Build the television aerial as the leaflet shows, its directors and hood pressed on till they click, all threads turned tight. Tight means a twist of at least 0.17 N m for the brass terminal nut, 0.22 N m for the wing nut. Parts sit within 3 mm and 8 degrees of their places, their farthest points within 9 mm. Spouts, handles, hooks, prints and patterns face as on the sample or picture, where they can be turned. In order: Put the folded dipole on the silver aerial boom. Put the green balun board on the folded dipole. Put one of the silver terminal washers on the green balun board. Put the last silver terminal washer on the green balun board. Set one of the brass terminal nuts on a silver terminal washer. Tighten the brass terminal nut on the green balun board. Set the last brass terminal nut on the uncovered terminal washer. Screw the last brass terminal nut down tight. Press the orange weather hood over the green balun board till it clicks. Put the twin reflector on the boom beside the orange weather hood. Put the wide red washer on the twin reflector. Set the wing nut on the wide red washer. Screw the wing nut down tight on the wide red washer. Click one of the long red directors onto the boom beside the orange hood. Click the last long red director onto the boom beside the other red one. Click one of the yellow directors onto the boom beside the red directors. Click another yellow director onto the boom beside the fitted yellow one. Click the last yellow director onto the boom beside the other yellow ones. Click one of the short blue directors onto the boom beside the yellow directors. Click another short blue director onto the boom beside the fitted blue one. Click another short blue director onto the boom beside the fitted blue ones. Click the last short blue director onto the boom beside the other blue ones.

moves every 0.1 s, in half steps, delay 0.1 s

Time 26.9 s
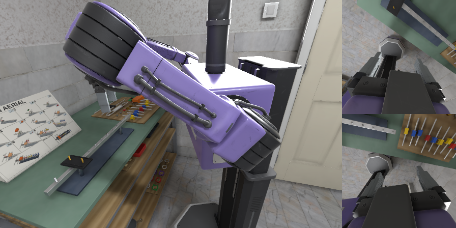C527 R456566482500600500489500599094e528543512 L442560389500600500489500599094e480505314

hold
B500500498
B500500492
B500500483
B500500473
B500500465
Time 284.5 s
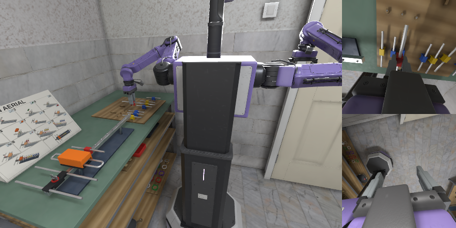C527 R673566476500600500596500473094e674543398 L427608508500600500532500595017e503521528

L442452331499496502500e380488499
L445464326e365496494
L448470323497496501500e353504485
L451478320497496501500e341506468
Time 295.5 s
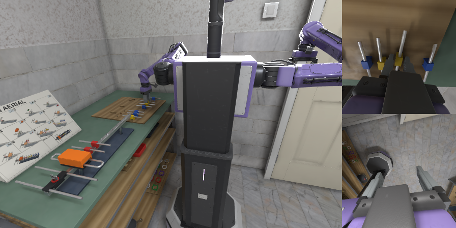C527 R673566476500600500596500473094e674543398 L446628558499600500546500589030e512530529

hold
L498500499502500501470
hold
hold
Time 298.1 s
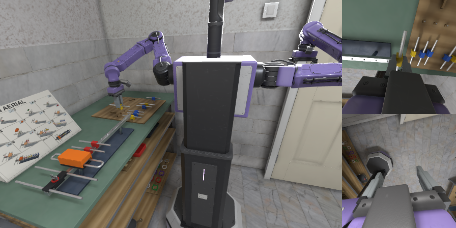C527 R673566476500600500596500473094e674543398 L416601476501600501535499594017e476513524

L469504300497490501500e330532424
L475512298497492501500e333542407
L482520301497492501500e343554395
L490530313496494500500e361566389
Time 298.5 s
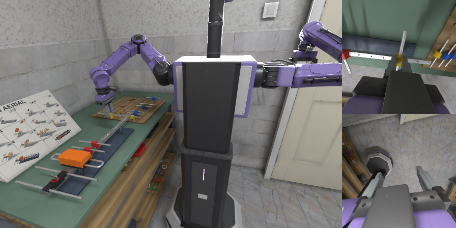C527 R673566476500600500596500473094e674543398 L411601446500600501530498596017e450516513

L499538333496494500500
L504538368
L508534405
L506522443
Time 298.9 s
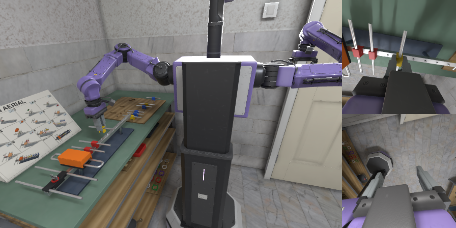C527 R672566476500600500596500473094e674543398 L410606419501600501526499596017e430526497

hold
hold
hold
hold
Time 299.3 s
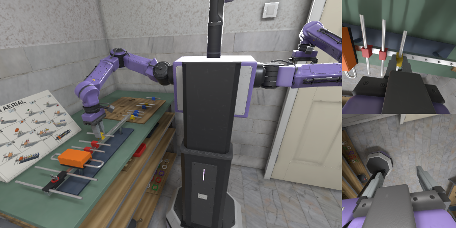C527 R673566476500600500596500473094e674543398 L411609412501600500526500597017e426531492

hold
hold
L500500500
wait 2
L500502500
L498506499502498501500
L498510499
L498512499
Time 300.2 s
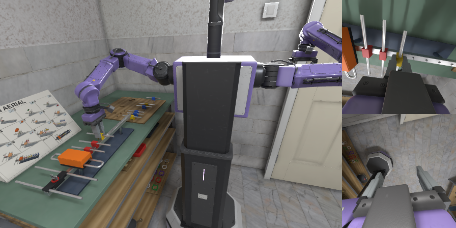C527 R673566476500600500596500473094e674543398 L411609412500600500526500597017e426531492

L500514500
L500514500
L500514500
L500514500
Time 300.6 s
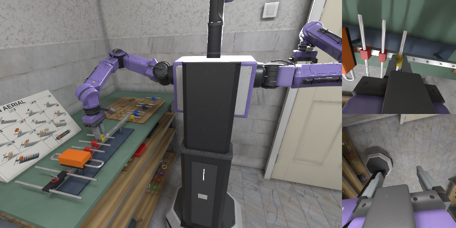C527 R673566476500600500596500473094e674543398 L411611412500600500525500597017e425532491

L500516500
L500520500
L500516500
L500520500
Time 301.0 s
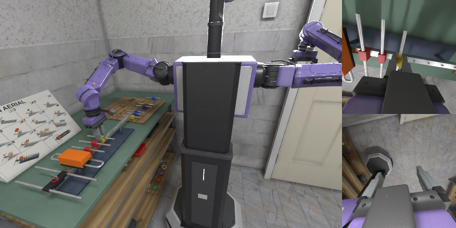C527 R673566476500600500596500473094e674543398 L411612412500600500525500597017e425532491

L500524500
L500528500
L500532500
L500536500
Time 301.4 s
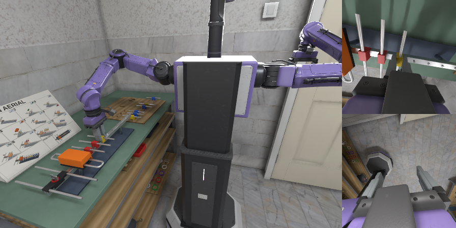C527 R673566476500600500596500473094e674543398 L411613412499600500525500597017e425532490

L498502499
hold
hold
hold
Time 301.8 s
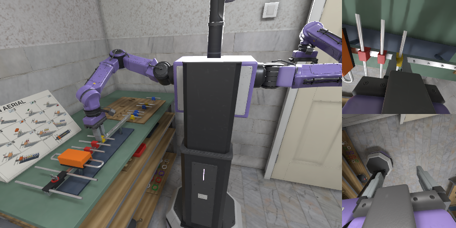C527 R673566476500600500596500473094e674543398 L411613412500600500525500597017e425532491

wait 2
L500502500
L500498500
L500496500
hold
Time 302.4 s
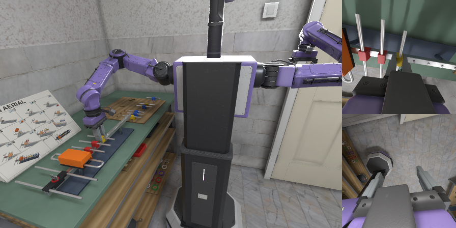C527 R673566476500600500596500473094e674543398 L411613412500600500525500597017e425532491

hold
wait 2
L500498500501500498513
hold
L500500500
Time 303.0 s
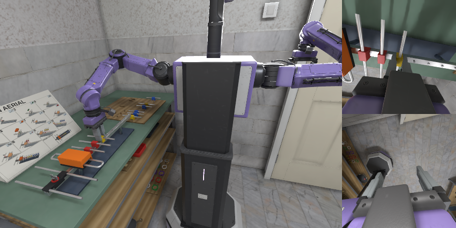C527 R672566476500600500596500473094e674543398 L411613412500600500525500597026e425532491

hold
hold
hold
hold
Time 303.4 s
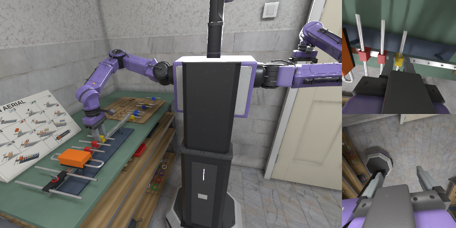C527 R673566476500600500596500473094e674543398 L411613412500600500525500597030e425532491

L502480501
L500460504
L493450525
L485452557
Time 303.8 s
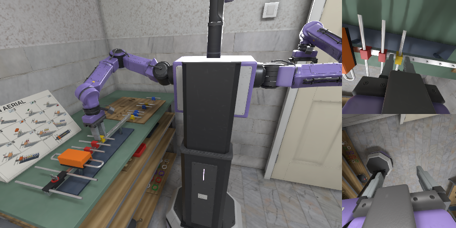C527 R673566476500600500596500473094e674543398 L411609412500600500525499597030e425531491

L486466604
L494482644
L508496672500502500500
L519506686e634444606
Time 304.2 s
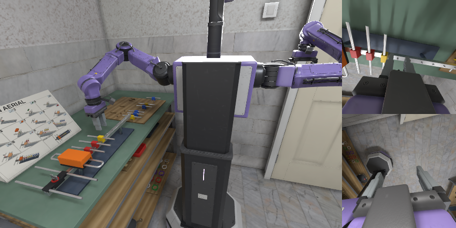C527 R672566476500600500596500473094e674543398 L409604428500600500525500597030e434523500

L529514689500504500500e645456598
L536518689e649468587
L543524688500504500500e654474572
L545524687e653480556
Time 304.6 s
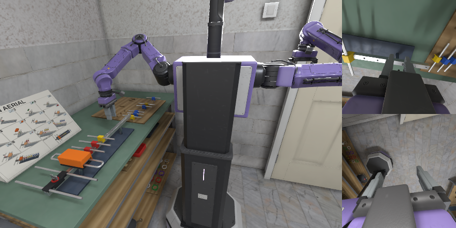C527 R673566476500600500596500473094e674543398 L413606457500600500527500596030e455515516

L550528687501504498500e648486540
L552528686503504499500e642490526
L555530685503504499500e633496516
L558530684502504501500e622500507
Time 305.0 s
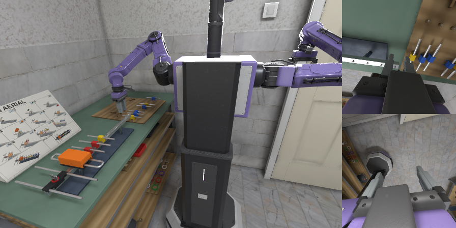C527 R673566476500600500596500473094e674543398 L420610485500600499529501596030e478513524

L562530684502504501500e612504500
L565530683503504499500e599510499
L572530681503504499500e589516496
L576532677e578522498
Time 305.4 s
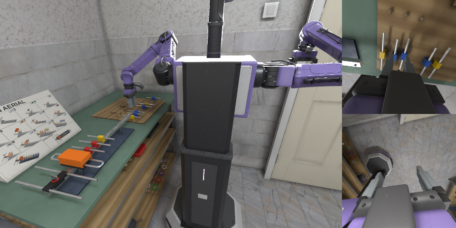C527 R673566476500600500596500473094e674543398 L429615513499600499531501595030e497514525

L580530663e568522495
L578526645503502499500e557522495
L568520612e545516494
L554514579e533512495
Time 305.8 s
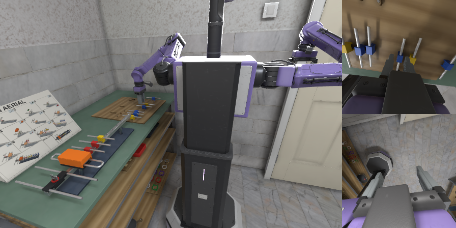C527 R673566476500600500596500473094e674543398 L440620537499600499532501595030e508517525

L534508546
L518504523
hold
hold
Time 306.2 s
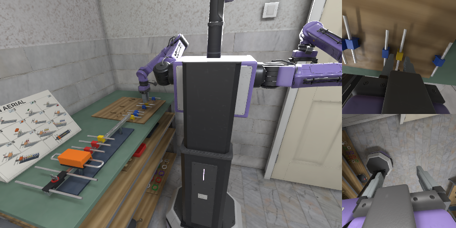C527 R673566476500600500596500473094e674543398 L446621545499600500532500595030e513519525

hold
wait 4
L499508502
L497518501500502500500
L497528501
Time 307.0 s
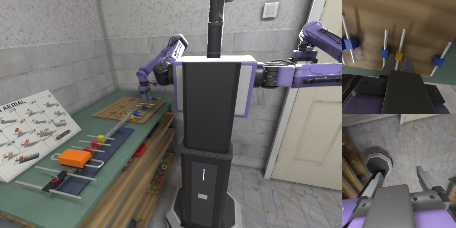C527 R673566476500600500596500473094e674543398 L446622545500600500532500595030e513519525

L498532499
L500530500
L500524500
L500518500
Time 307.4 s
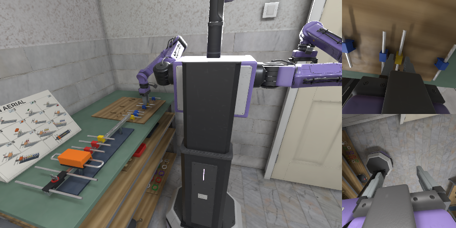C527 R673566476500600500596500473094e674543398 L446626545500600500533500594030e511521526

hold
hold
L500502500
hold
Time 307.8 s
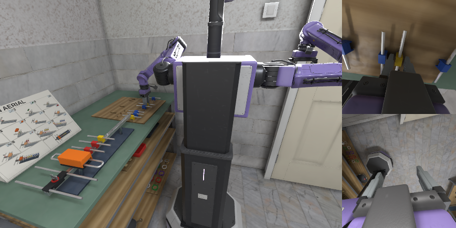C527 R673566476500600500596500473094e674543398 L446628545500600500533500594030e510522527

L500502500500500500470
hold
hold
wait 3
L500478500e507492494
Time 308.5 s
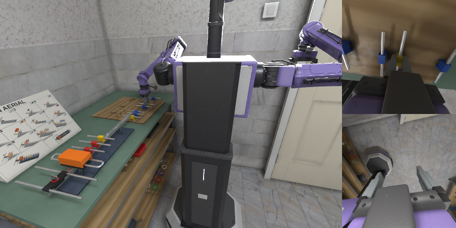C527 R673566476500600500596500473094e674543398 L446628545500600500533500594017e510522527

L498456499e513480486
L491436496e513470482
L482428486e504466482
L460428458e487462485
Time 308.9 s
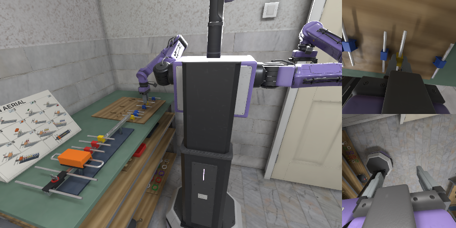C527 R673566476500600500596500473094e674543398 L445622545500600500533500594017e512520525

L439432422e470460489
L425440383500498500500e457460489
L422444355e449460490
L426450337498496499500e442464492
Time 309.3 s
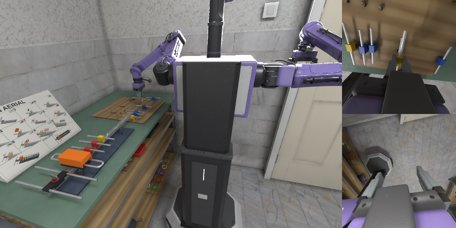C527 R673566476500600500596500473094e674543398 L436611533500600501533500594017e509514523

L432456329498496499500e434470495
L439462323498496499500e423476496
L443468321e412480496
L446472318497496501500e400484492
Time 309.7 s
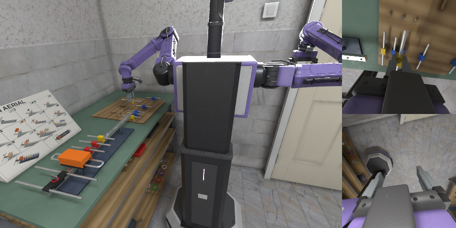C527 R673566476500600500596500473094e674543398 L426604508500600501531499595017e499508522

L449476315497496501500e387490489
L453482312497496501500e374496483
L457486312497496501500e363502473
L461494309497496501500e353510462
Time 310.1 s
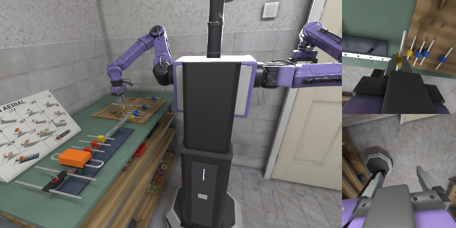C527 R673566476500600500596500473094e674543398 L418601479501600501529499596017e482506520

L465500309497496501500e346516448
L472510308497496501500e343526434
L480518311497496501500e346536422
L490530322e358546416
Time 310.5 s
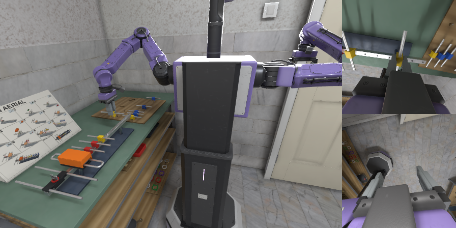C527 R673566476500600500596500473094e674543398 L413601451501600501527499596017e459507513

L501538342497498501500e376552416
L507540378
L508536414
L507524450
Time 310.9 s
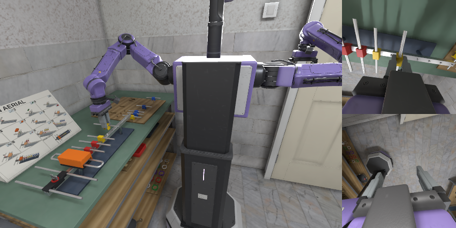C527 R672566475500600500596500473094e674543398 L413606427501600501526499597017e439514500

hold
hold
hold
L499500497
hold
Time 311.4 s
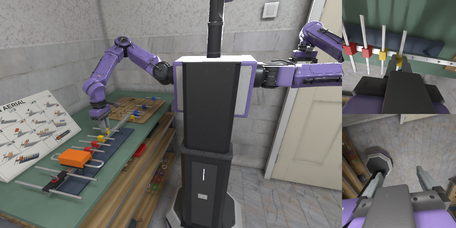C527 R673566476500600500596500473094e674543398 L414609423500600500526500597017e434517496

hold
L500500500
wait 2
L500502500
L500504500500498500500
L500508500
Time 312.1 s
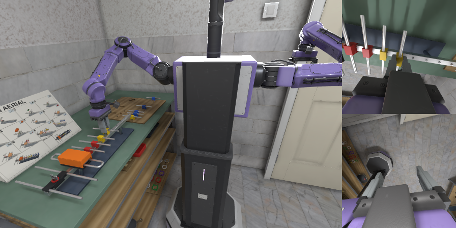C527 R673566476500600500596500473094e674543398 L414609423500600500526500597017e434517496

L499512502
L499514502
L500514500
L500514500
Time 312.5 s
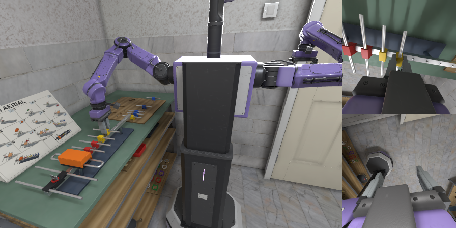C527 R673566476500600500596500473094e674543398 L414610423500600500525500597017e433517495

L500514500
L500514500
L500514500
L500516500
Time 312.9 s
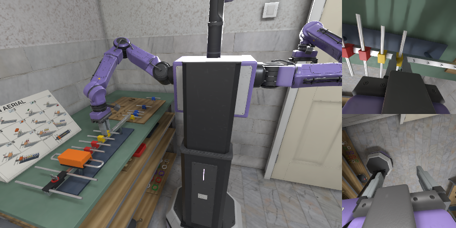C527 R673566476500600500596500473094e674543398 L414612423500600500525500597017e433518495

L500520500
L500524500
L500528500
L500532500
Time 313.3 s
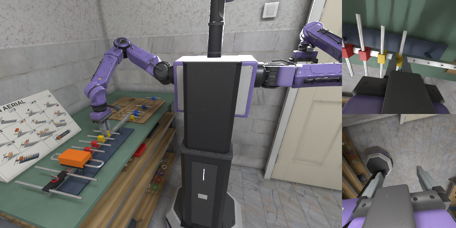C527 R673566476500600500596500473094e674543398 L414613423499600500525500597017e432518495

L500536500
L498502499
hold
hold
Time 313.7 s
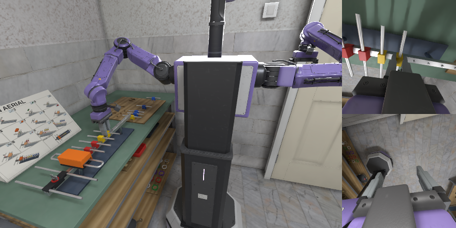C527 R674566476500600500596500473094e674543398 L414613423499600500525500597017e432518494

L498502499500500500500
hold
hold
L500502500
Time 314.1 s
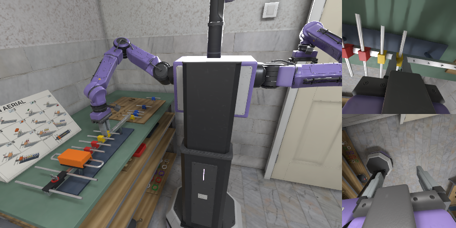C527 R673566476500600500596500473094e674543398 L414613423500600500525500597017e432518495

L500498500
L500496500
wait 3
L500498500
L500500500500500500513
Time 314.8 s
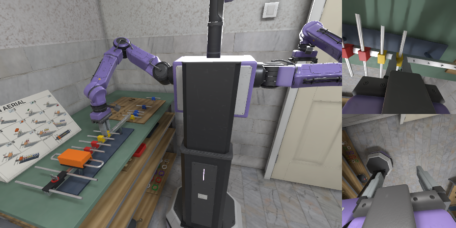C527 R672566476500600500596500473094e674543398 L414613423500600500525500597017e433518495

hold
hold
hold
L500502500
hold
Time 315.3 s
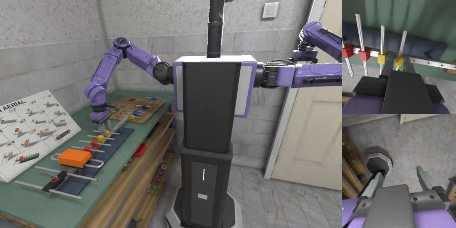C527 R673566476500600500596500473094e674543398 L414613423500600500525500597030e433518495

hold
L500482500
L497462503
L481446513
L462444531
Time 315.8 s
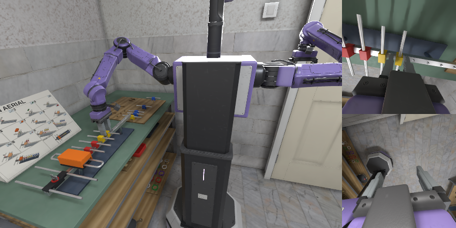C527 R673566476500600500596500473094e674543398 L414611423500600500525500597030e433517495

L441450568
L428462606
L435484644500502500500e572472563
L454506666500504500500e579480568
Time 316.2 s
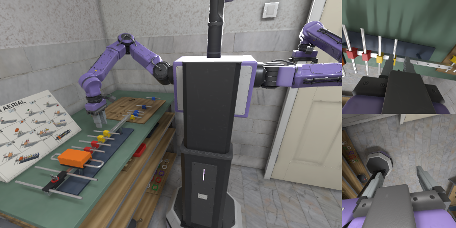C527 R673566475500600500596500473094e674543398 L406603431500600500525500597030e439513500

L482528676500506500500
L506544678501506498500
L529554673501506498500e588492557
L549560669e591494552
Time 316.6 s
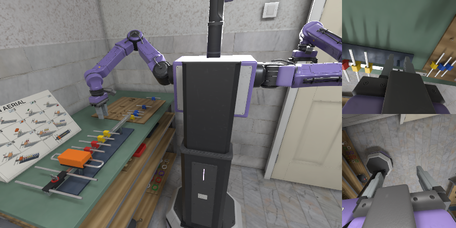C527 R673566476500600500596500473094e674543398 L401605457500600499527501596030e452510510

L574564658500506500500e597496548
L593562645e598494540
L608556616502504501500e599490529
L612544588503504499500e590486519
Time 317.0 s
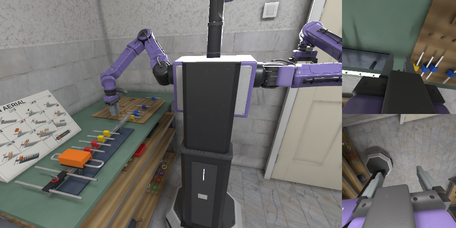C527 R672566476500600500596500473094e674543398 L410615482500600499530501595030e466509518

L600532556
L577520533501502498500
L548510515
hold
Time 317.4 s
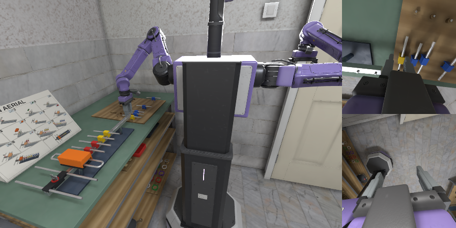C527 R673566476500600500596500473094e674543398 L425621494500600500532500595030e479507521

hold
hold
hold
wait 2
L500500500
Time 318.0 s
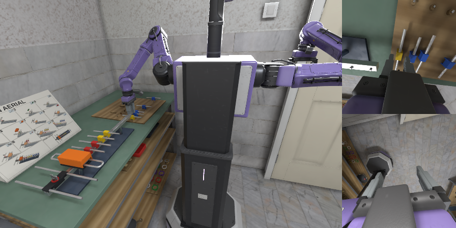C527 R673566476500600500596500473094e674543398 L428621494500600500532500595030e481506521

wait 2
L500510500500502500500
L500518500
L500528500501502503500
L500532500
L500530500
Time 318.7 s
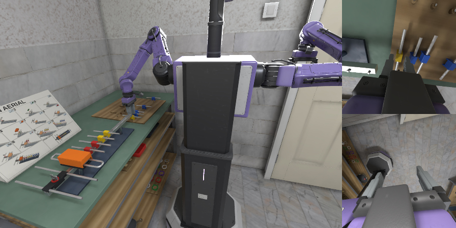C527 R673566476500600500596500473094e674543398 L428624495500600500533500595030e479507521

L500526500
L500518500
L500512500
hold
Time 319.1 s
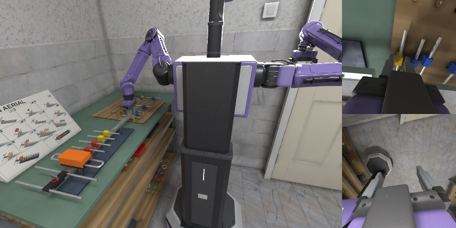C527 R673566476500600500596500473094e674543398 L428628494499600500533500595030e476509521

hold
hold
L500500500500500500470
hold
hold
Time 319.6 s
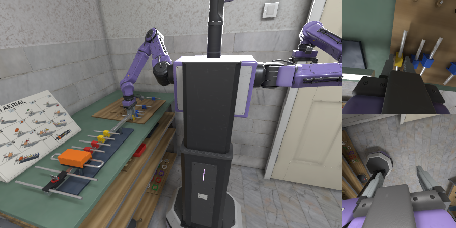C527 R673566476500600500596500473094e674543398 L428628495499600500533500594030e476509521

hold
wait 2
L500480500
L498460499e530486496
L486438496e538480493
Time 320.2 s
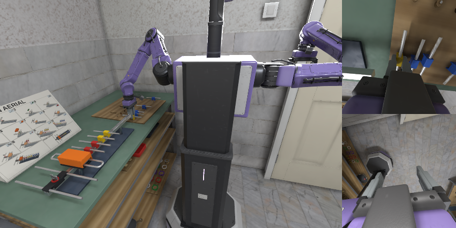C527 R672566476500600500596500473094e674543398 L428627495499600500533500595017e476509521

L473426488
L453412463
L436402432499498497500
L430402396499496497500e458482477
